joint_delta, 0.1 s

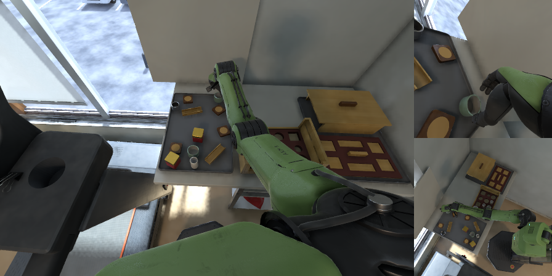R joints 48 6 50 -58 -21, 736 -242 67, 6 -29 -96, 98 22 0, 55, tips 15 12 124, 24 82 125, 6 82 125, -10 40 66. Torso joints 708. Base. Camera 117 -18 650, 52 -14 -84, -26 -97 0

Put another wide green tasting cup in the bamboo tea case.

R498499489513501501i500500500r500500500
